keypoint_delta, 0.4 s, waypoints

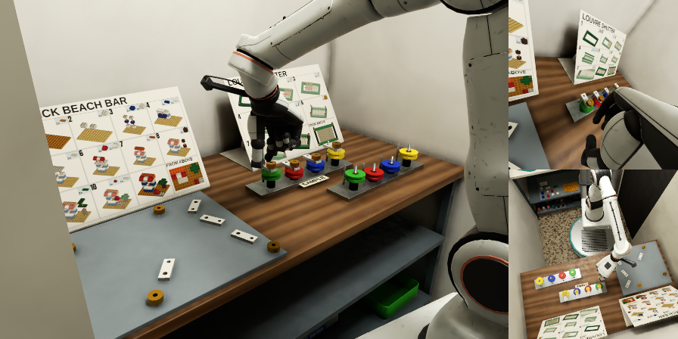R 24 384 877, -4 100 -7, 40 8 91, 14, tips 24 41 154, 25 92 156, 9 61 105, -14 57 94, -31 55 85. Base. Camera 1330, 0 41 91, 100 1 0

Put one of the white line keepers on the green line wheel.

R405530450496498499496499490t500500500i500499500m500500501r500500500l501500500 B500500500
